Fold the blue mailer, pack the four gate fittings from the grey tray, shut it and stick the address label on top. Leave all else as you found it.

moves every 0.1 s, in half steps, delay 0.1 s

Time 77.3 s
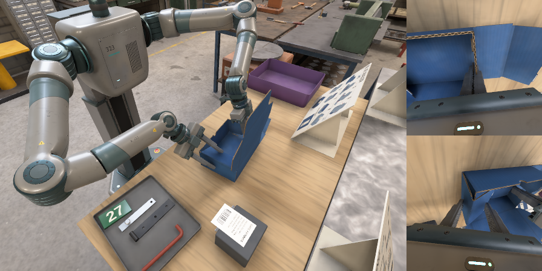C544 R512656376569573499547457577060e404601318 L551667417529594483550500587002e543561501

R498508498476500516500
R498508498474502516500e557480518
R498508498474502516500e560474519
R497508496474500516491e558476522
R497508496474500516500
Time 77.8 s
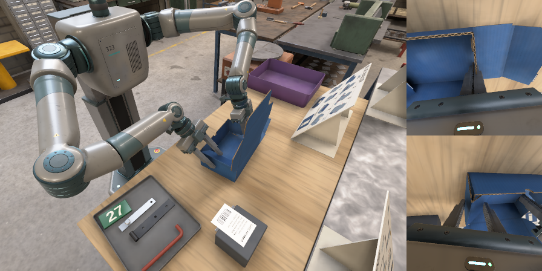C544 R512657376560578486551476583043e415597322 L551667417529594483550500587002e543561501

R497506496474500516500
R497506496472502518500
R497506496474502516491
R495510493
R492514489491500505490
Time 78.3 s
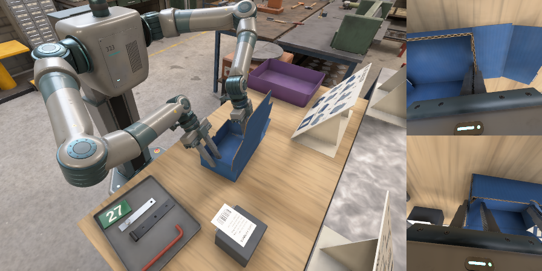C544 R512658376551581471552497585034e427593327 L551667417529594483550500587002e543561501

R490516485496500503490
R490518485500500502490
R490516485500500502490
R492514489500500502490
R495512491500500502491
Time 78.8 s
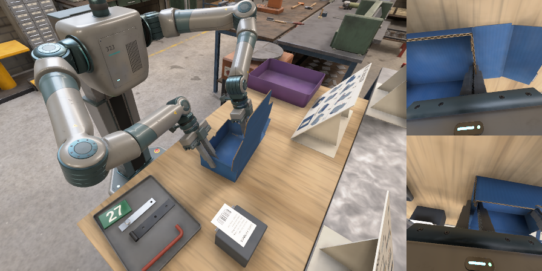C544 R511660374551580469553499585016e427594327 L550667417529594483550500587002e543561501

R495512493
R497510494500500502494
hold
hold
hold
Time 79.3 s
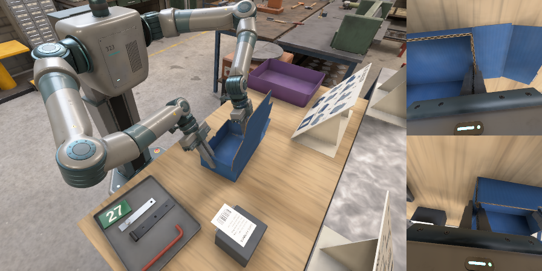C544 R510661373551581469553499585010e426594327 L550667417528594483550500587002e543561501

hold
hold
hold
hold
L496510503502500502520
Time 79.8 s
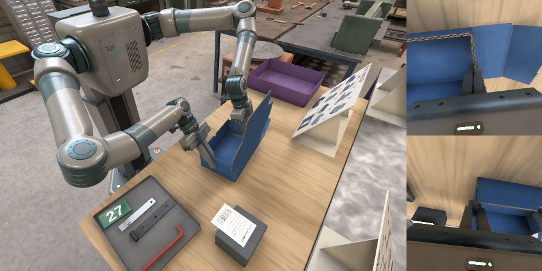C544 R510661373550581469553500585009e426594327 L550667417528594483550500587002e543561501

hold
R498508498
L500498500500500500500
L496484503500502500500
L485446510498510502500
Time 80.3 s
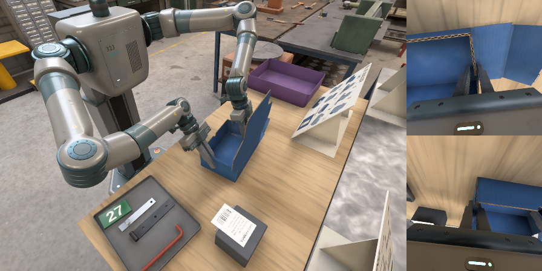C544 R510661373550581469553500585009e426594327 L550668418528595484550500587022e543561500

L472408516499518504500
L464384518499524504500e494428554
L458382506501526506500e490428540
L452396475501528506500e486438504
L447420441501530508500e485456466
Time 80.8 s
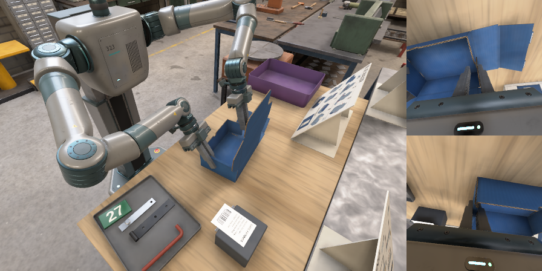C544 R510661373550581469553500585009e426594327 L545650420523595480561502579022e543551508

L445448407501530506500e486478431
L449470388501528506478e484494409
L447484379499526506500e482508397
L447492379499526506500
L443496379499526506500
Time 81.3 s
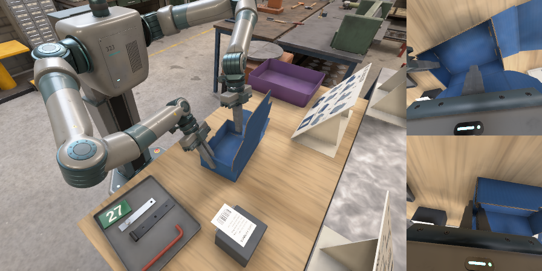C544 R510661373550581469553500585009e426594327 L534641400514596477576505565000e540546496

L439500380499526506500
L438504382497526505500e470532395
L437514388497524505500e467534400
L443534403497520505500
L454544426499516504500
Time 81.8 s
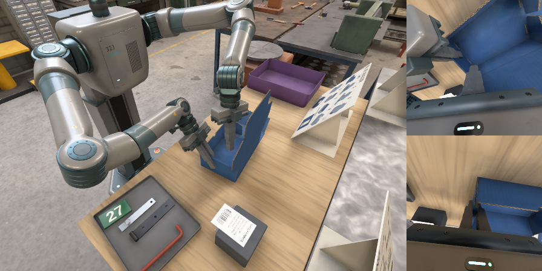C544 R510661373550581469553500585009e426594327 L523642376506597475586508551000e534551475

L471534456498510502500
hold
L495504495
hold
hold
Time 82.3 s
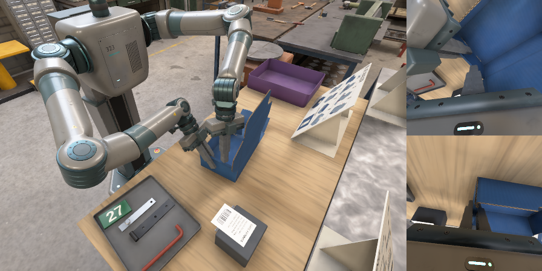C544 R510661373550581469553500585009e426594327 L518647369503596474588510546000e531557466

hold
hold
L498498502
hold
L498496502
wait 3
R498510500 L498510500
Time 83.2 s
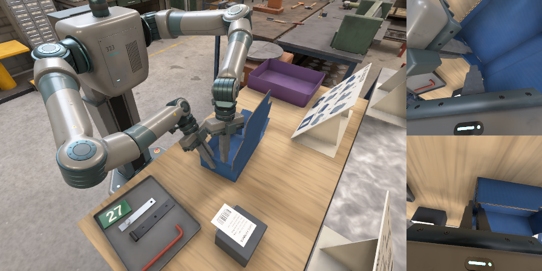C544 R510661372550581469553500585009e426594327 L518647369503596474588510546000e531557466

R498512500 L496522499500498498500
R498514500 L496530499
R498516500 L498530500
R500518500 L498536500
R500520502500498502500 L498544502
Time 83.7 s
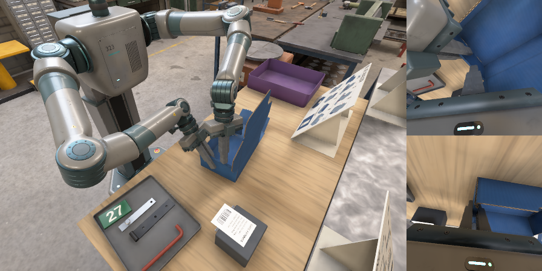C544 R510661372551580469553499585009e426594326 L518649369504596473588509546000e531558465

R500522502 L498548500
R500522500e502504502 L498554500
L498554500
hold
hold
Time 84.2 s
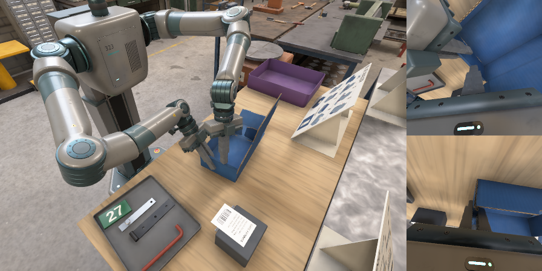C544 R510662373551580468553500585009e426595327 L518649369505596472588510547000e531559466

hold
hold
L498556500
L498560500
L498562500e496528486
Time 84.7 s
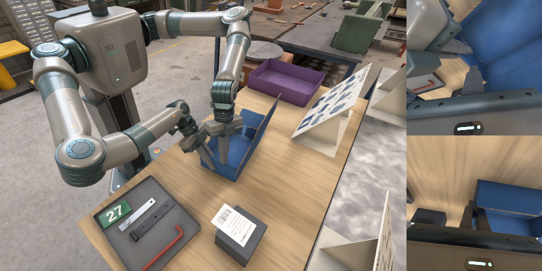C544 R510663372551580469553500585009e426595327 L518650369504596471588510547000e531559466

L498564500e496528486
Le496530484
hold
hold
hold
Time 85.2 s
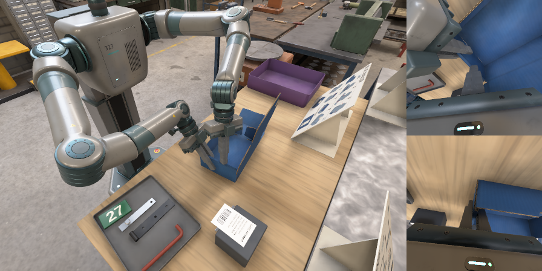C544 R510663372551580469553500585009e426595327 L518650368504596471588510547000e531559466

hold
hold
hold
hold
hold
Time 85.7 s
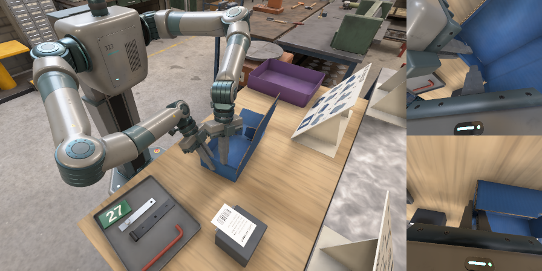C544 R510663372551580469553500585009e425595327 L518650368504596471588510547000e531559466

hold
hold
hold
hold
hold
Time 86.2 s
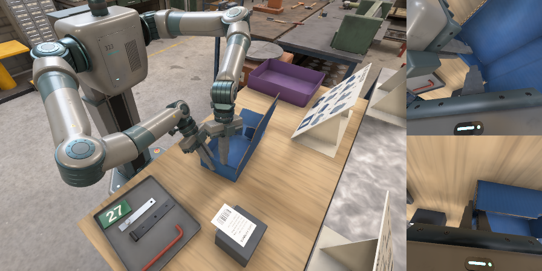C544 R510663372551580469553500585009e425595327 L518650368504596471588510547000e531559466

hold
hold
hold
R500502502 L498516502
R500498502500500502495 L501476508504500499500e499478504
R500496502 L514446542501494496500e510446541
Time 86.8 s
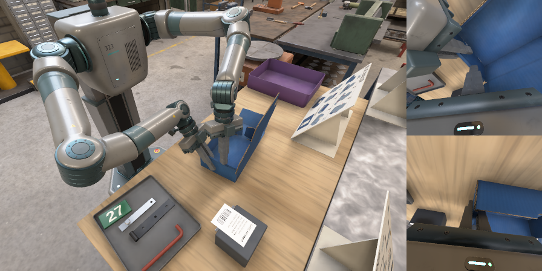C544 R510663372551580469553499585009e425595327 L518650369504596472588510547000e531559466

R500496500 L531424584495484491500e525424585
L551430624490478487500e539430624
L564458644488476488500e541450639
L577484648488476490500e540474644
L581496646490476489500e534486645
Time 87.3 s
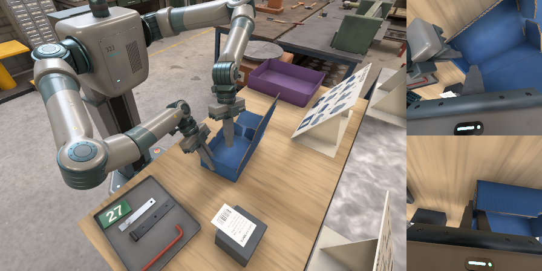C544 R510663372550581469553500585009e426594327 L525640384512594469583507555000e536547483

L583498645490476489500e528498647
L579498646490476487500e521506651
L579498648490474487500e515516653
L577500648490474487500e505518655
L575504648490474489500e497526656
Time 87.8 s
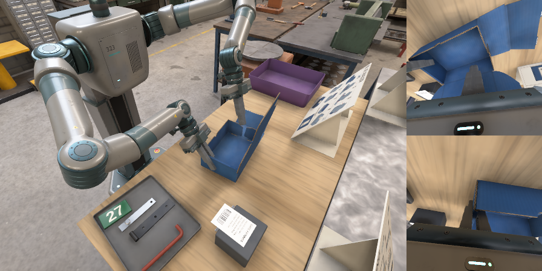C544 R510663372550581469553500585009e426594327 L542639414525590465573506568000e542546514

L573506649490476489500e487532658
L569510649490476489500e480542661
L567516648490476487500e473572658
L559538635490476489500
L548566614492480489500
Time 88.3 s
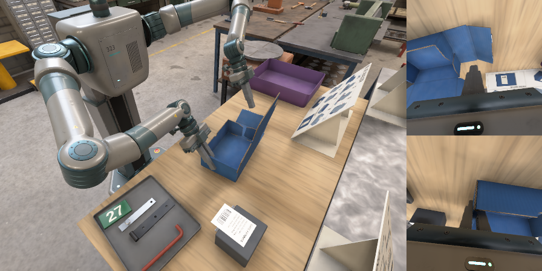C544 R510663373550581469553500585009e426594327 L557640444538585464561507579000e539553548

L529604572495486493500
L513626534e505576507
L501602510e511554482
L496558501
hold
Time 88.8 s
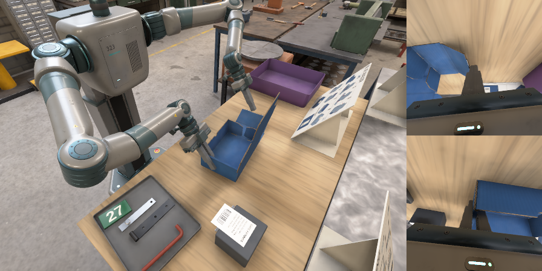C544 R510663373550581469553500585009e426594327 L563659459545582464553507584000e537569560

L496504501
hold
hold
hold
hold
